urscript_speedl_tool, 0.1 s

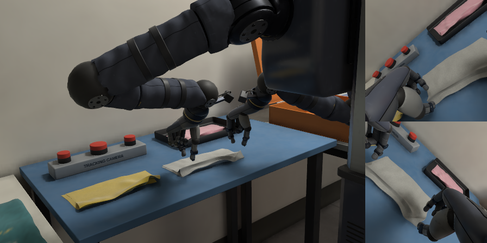R 157 377 1111, -1 100 1, -69 -1 72, 15, tips 15 26 124, 15 68 126, 6 44 74, -10 40 66, -21 40 59. L -6 376 1012, 0 100 0, 60 0 -80, 15, tips 15 -25 125, 15 -68 125, 7 -43 75, -10 -40 66, -22 -39 60. Base. Camera 441, -1 26 96, 100 6 0

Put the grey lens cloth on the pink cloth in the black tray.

speedl(in_tool([-0.001, -0.003, -0.004, 0.00, 0.00, 0.00]), a=5) # right
rq_move(216) # right
set_thumb([0.000, 0.000, 0.000]) # right
set_index([0.000, 0.000, 0.000]) # right
set_middle([0.000, 0.000, 0.000]) # right
set_ring([0.000, 0.000, 0.000]) # right
set_little([0.000, 0.000, 0.000]) # right
speedl(in_tool([0.000, 0.000, 0.000, 0.00, 0.00, 0.00]), a=5) # left
rq_move(215) # left
set_thumb([0.000, 0.000, 0.000]) # left
set_index([0.000, 0.000, 0.000]) # left
set_middle([0.000, 0.000, 0.000]) # left
set_ring([0.000, 0.000, 0.000]) # left
set_little([0.000, 0.000, 0.000]) # left
set_base([0.000, 0.000, 0.00])
